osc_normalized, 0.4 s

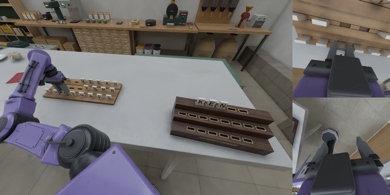R 431 -520 1386, 0 0 -100, -17 -99 0, 94. L 97 771 1100, 0 1 -100, 61 -79 0, 29. Base. Head 45 46. Camera 107 57 1557, 49 49 -72, 71 -71 0

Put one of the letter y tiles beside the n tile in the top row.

[0.000, 0.000, 0.000, 0.000, 0.000, 0.000, -1.00, 0.098, -0.144, 0.361, 0.000, 0.000, 0.000, 0.71, 0.000, 0.000, 0.000, 0.000, 0.000]
